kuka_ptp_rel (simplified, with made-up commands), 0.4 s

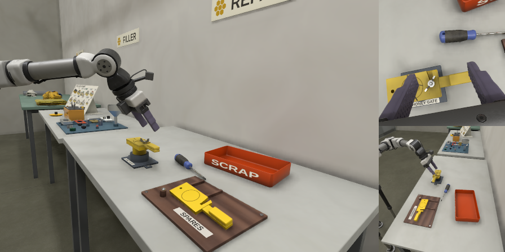R joints -86 87 81 133 106 70 -37, 694 95 147, 56 -12 -82, -20 -98 0, 70. Torso joints 625. Base. Camera 237 -450 285, 76 62 -19, 64 -77 4

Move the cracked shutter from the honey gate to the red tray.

PTP_REL {A1 1.48, A2 -1.53, A3 3.48, A4 2.65, A5 5.18, A6 -0.45, A7 -3.97}
GRIP(62.8)
